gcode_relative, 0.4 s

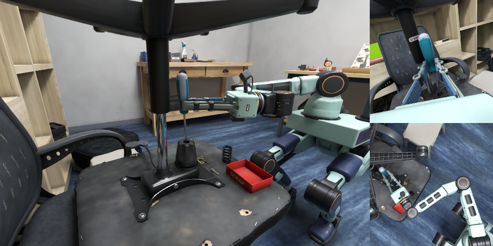R 704 -31 773, 93 -36 1, -36 -93 1, 21. Base. Camera 942 390 886, -45 -83 -33, -88 47 0

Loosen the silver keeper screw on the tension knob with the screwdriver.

G91 G1 X-2.1 Y-1.6 Z-1.0 A-0.2 B0.4 C20.8 S0.0
